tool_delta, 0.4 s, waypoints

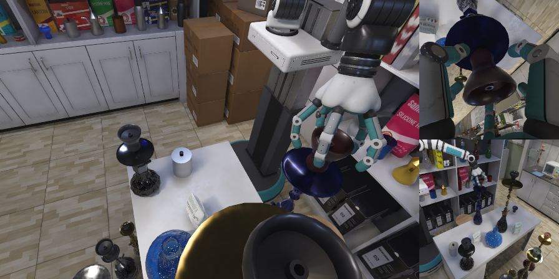R 261 337 288, -4 92 -39, -9 -39 -92, 110, tips 0 -60 146, 56 -18 146, 38 52 146, -38 53 146, -56 -18 147. Camera 929, 4 74 67, 100 -5 0

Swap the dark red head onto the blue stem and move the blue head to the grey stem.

R500509446500500500508t500495500i507498500m502503500r498502500l494498500
